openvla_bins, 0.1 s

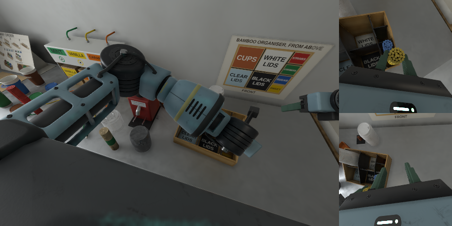R 424 -14 425, 3 11 99, 100 4 -3, 50. L 268 98 468, 54 21 82, 58 61 -54, 37. Base. Head 17 49. Camera 593, 0 -66 -75

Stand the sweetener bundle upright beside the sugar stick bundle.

128 128 128 128 128 128 116 129 134 135 128 128 128 81 128 128 128 128 128
